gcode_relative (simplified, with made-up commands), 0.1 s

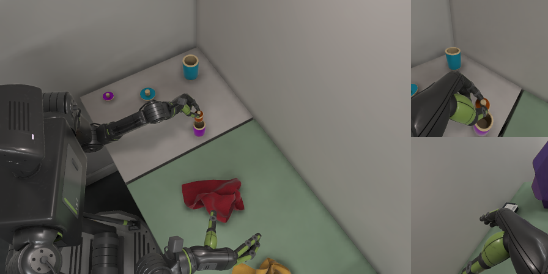R 510 -177 1245, 52 79 -33, 83 -56 -5, 96, tips 15 -12 123, 21 106 124, 4 106 125, -13 107 122, -28 104 102. L 468 378 924, 65 -9 -75, -13 -99 1, 4, tips 14 -33 124, 16 -60 125, 7 -44 65, -10 -43 57, -22 -41 52. Base. Camera 397 -431 2118, 7 50 -86, 100 -10 2

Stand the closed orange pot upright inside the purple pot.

T2 G91 G1 X0.0 Y-5.1 Z-2.4 A-0.3 B-0.1 C0.0 S0.0
